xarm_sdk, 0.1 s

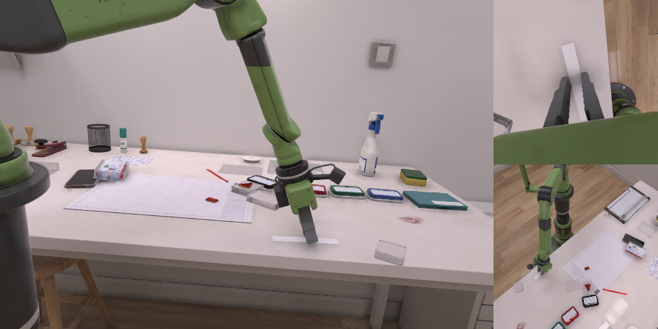R 519 -113 9, 26 -22 -94, -66 -75 0, 20. Camera -2 -465 332, 66 71 -27, 74 -67 6
arm.set_servo_cartesian([518.9, -112.8, 9.2, -180.0, -20.0, -41.2])
arm.set_gripper_position(163)

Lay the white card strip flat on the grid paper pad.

arm.set_servo_cartesian([519.0, -112.8, 32.2, -180.0, -20.0, -41.2])
arm.set_gripper_position(151)
